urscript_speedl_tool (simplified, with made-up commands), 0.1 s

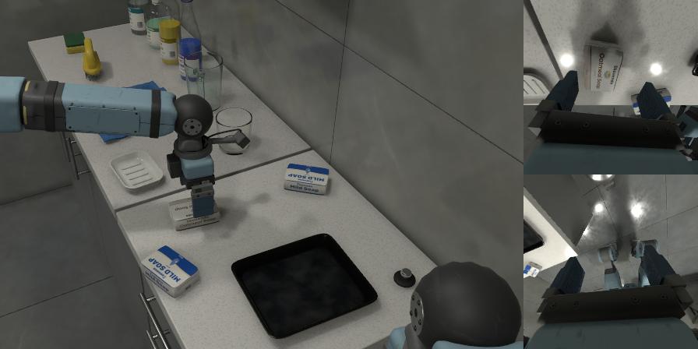R 158 509 266, 0 100 0, 25 0 -97, 94. L -113 695 830, 0 100 -2, 34 -2 -94, 94. Camera 770, 1 61 79, 100 -2 0

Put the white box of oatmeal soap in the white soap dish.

right: speedl(in_tool([0.000, -0.001, 0.000, 0.00, 0.00, 0.00]), a=5)
right: rq_move(0)
left: speedl(in_tool([-0.008, -0.041, 0.020, 0.00, 0.00, -0.05]), a=5)
left: rq_move(0)
